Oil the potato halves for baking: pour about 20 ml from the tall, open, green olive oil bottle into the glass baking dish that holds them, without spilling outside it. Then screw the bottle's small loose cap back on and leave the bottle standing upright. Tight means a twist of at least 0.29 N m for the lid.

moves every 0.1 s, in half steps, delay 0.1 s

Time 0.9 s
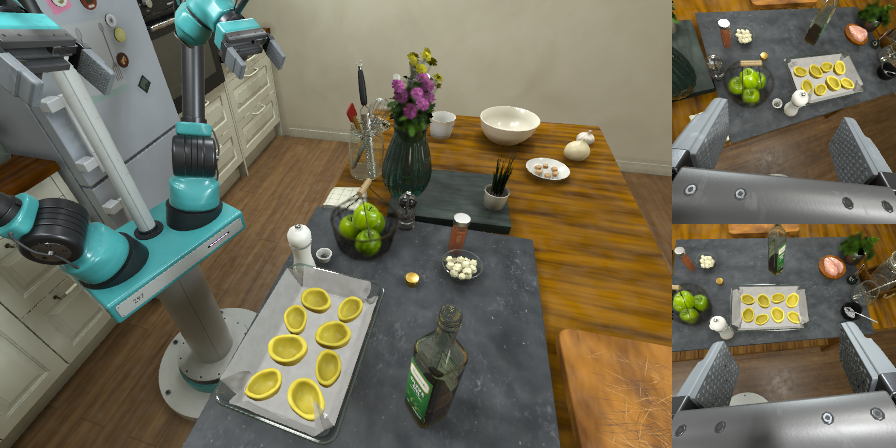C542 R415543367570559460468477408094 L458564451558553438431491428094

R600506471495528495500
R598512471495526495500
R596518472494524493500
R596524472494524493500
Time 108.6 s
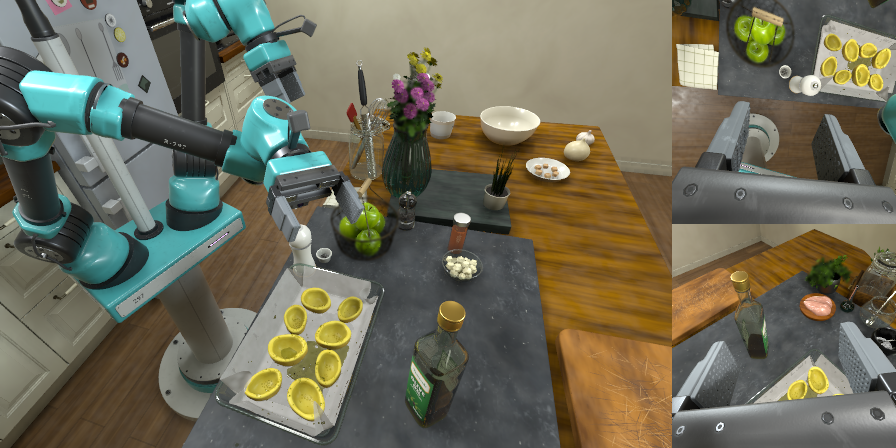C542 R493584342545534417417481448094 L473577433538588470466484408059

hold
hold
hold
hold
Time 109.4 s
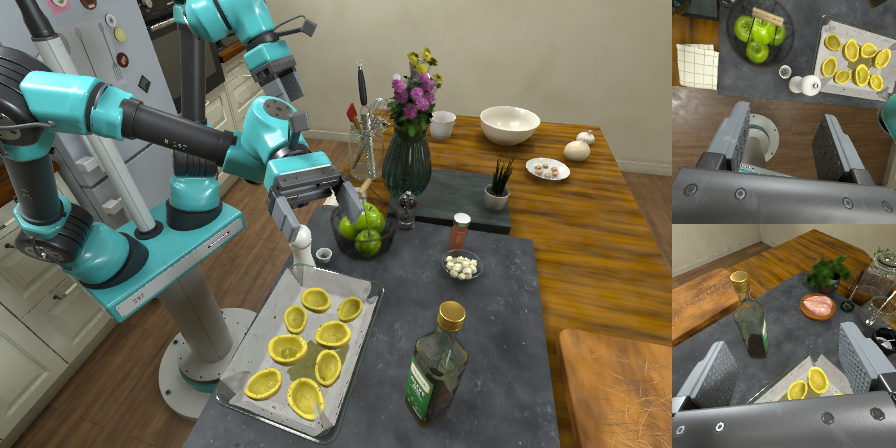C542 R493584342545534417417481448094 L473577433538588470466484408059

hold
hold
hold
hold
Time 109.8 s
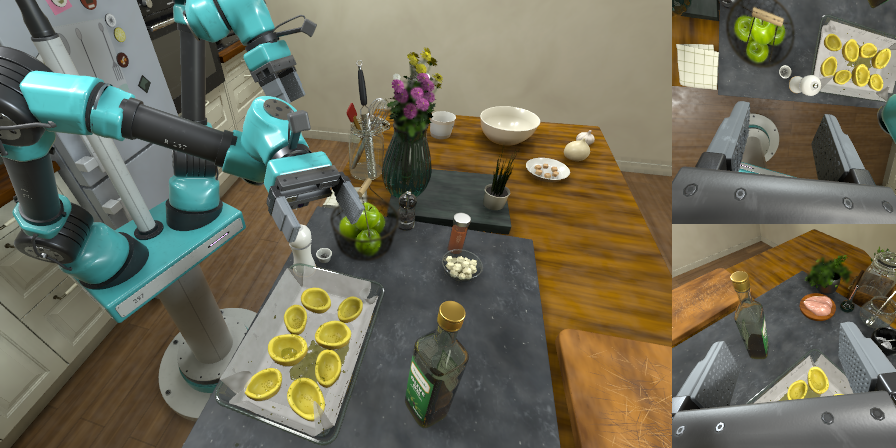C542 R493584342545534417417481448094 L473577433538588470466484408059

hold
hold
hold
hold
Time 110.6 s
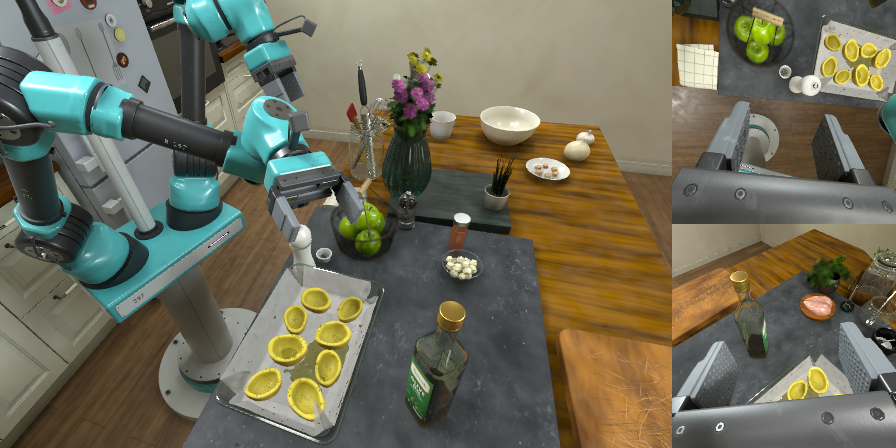C542 R493584342545534417417481448094 L473577433538588470466484408059

hold
hold
hold
hold
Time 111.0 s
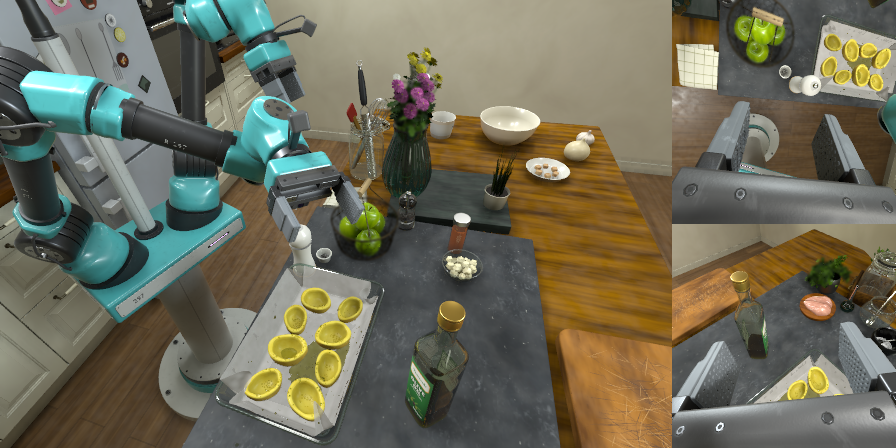C542 R493584342545534417417481448094 L473577433538588470466484408059

hold
hold
hold
hold
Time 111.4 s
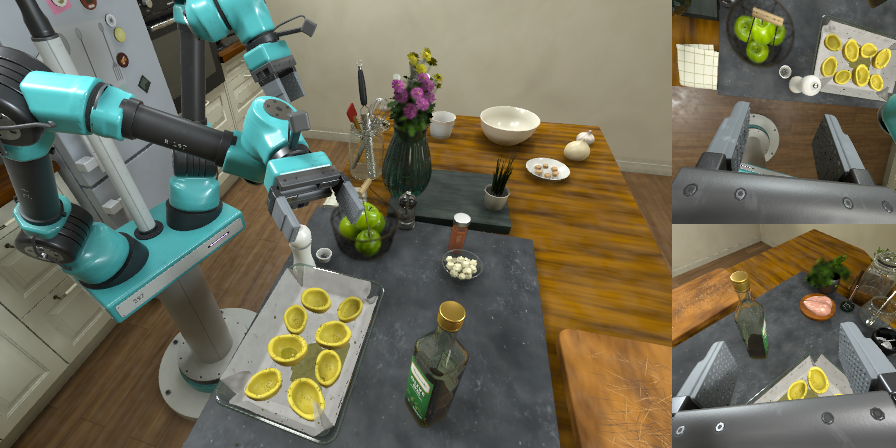C542 R493584342545534417417481448094 L473577433538588470466484408059

hold
hold
hold
hold
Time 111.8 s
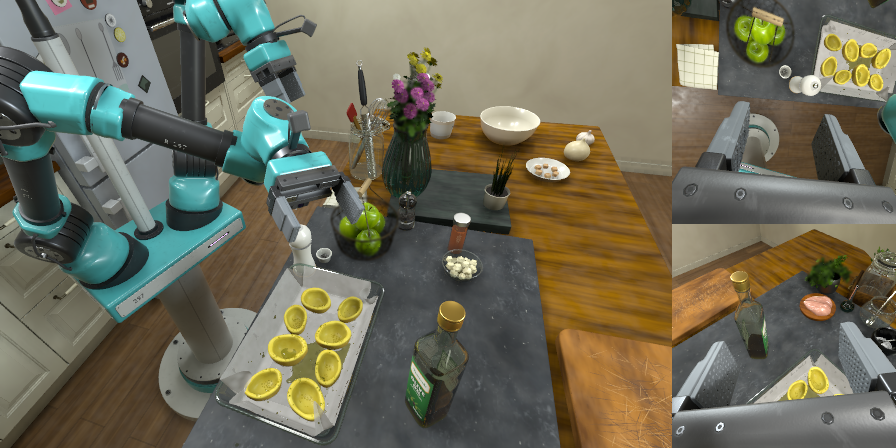C542 R493584342545534417417481448094 L473577433538588470466484408059

hold
hold
hold
hold
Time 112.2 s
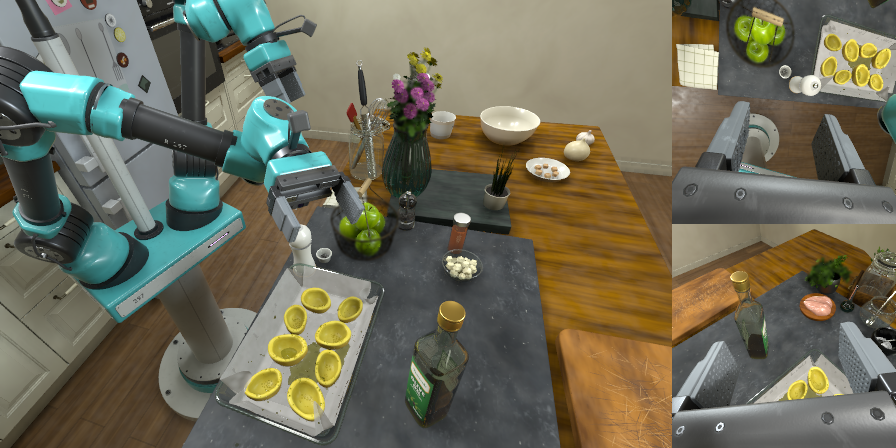C542 R493584342545534417417481448094 L473577433538588470466484408059

hold
hold
hold
hold
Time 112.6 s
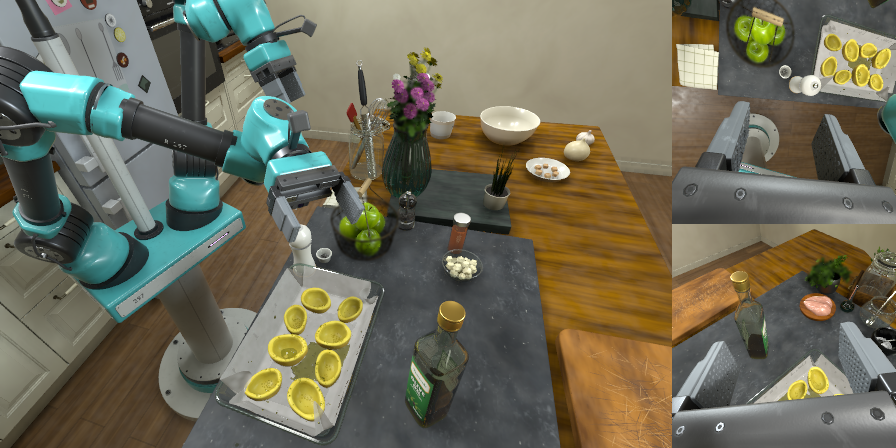C542 R493584342545534417417481448094 L473577433538588470466484408059

hold
hold
hold
hold
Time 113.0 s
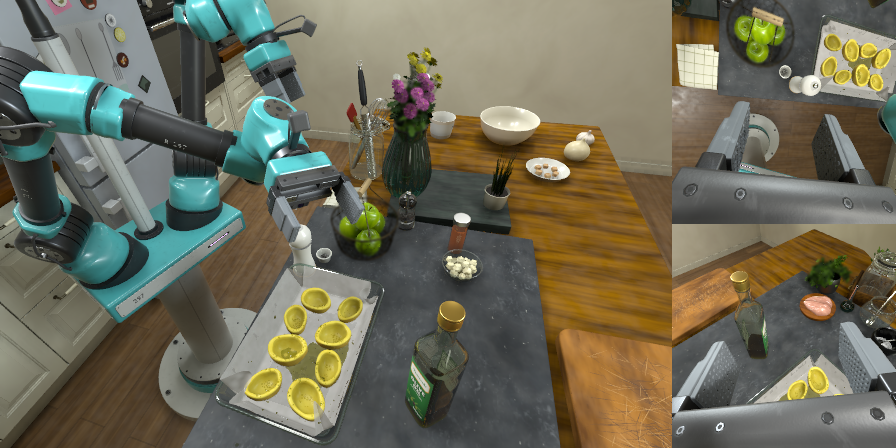C542 R493584342545534417417481448094 L473577433538588470466484408059

hold
hold
hold
hold
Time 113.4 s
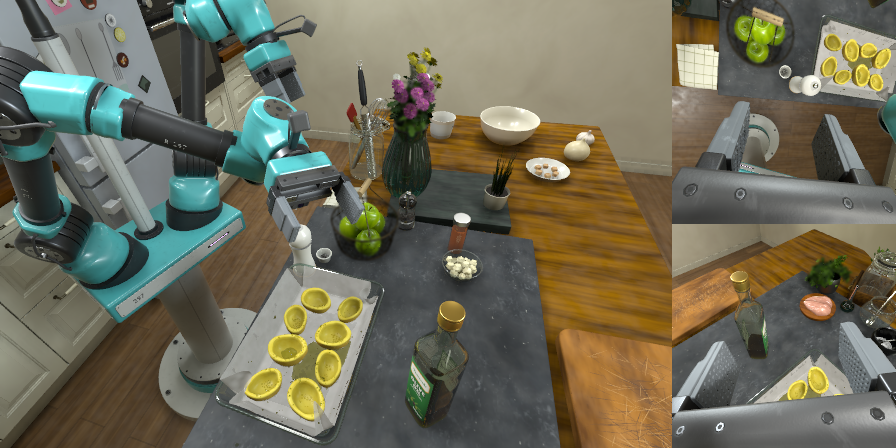C542 R493584342545534417417481448094 L473577433538588470466484408059

hold
hold
hold
hold
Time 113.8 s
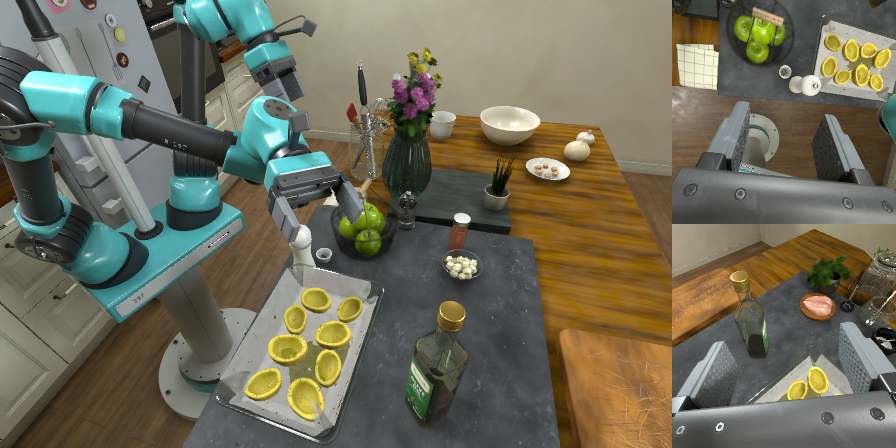C542 R493584342545534417417481448094 L473577433538588470466484408059

hold
hold
hold
hold
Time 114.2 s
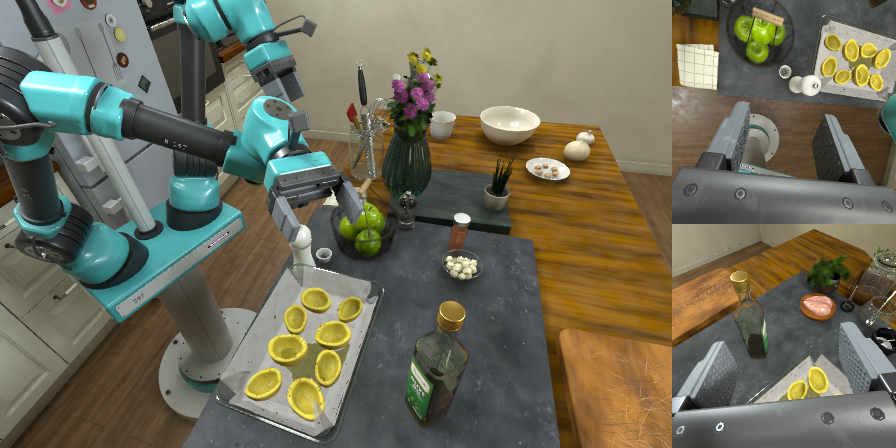C542 R493584342545534417417481448094 L473577433538588470466484408059

hold
hold
hold
hold
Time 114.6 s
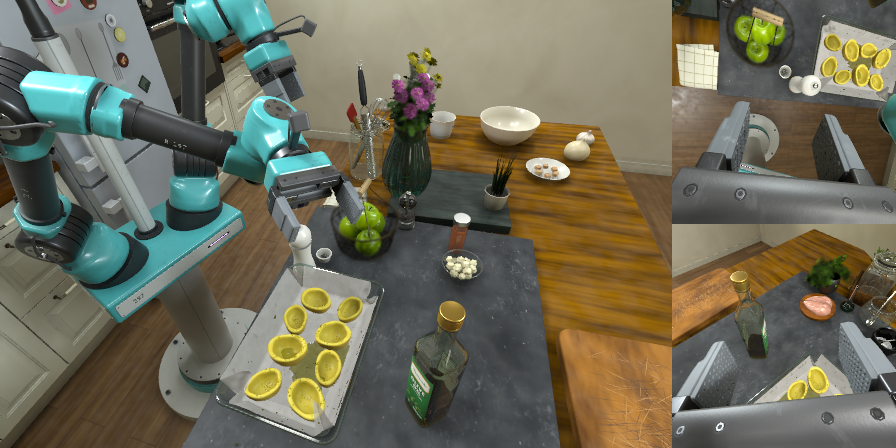C542 R493584342545534417417481448094 L473577433538588470466484408059

hold
hold
hold
hold
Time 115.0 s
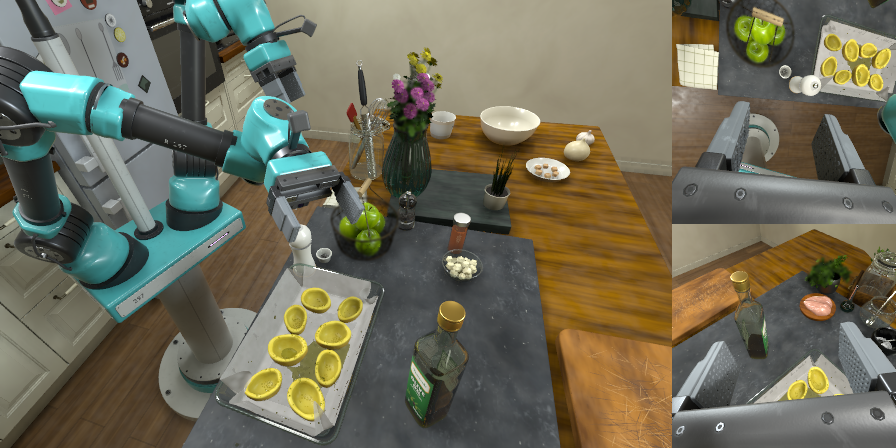C542 R493584342545534417417481448094 L473577433538588470466484408059

done
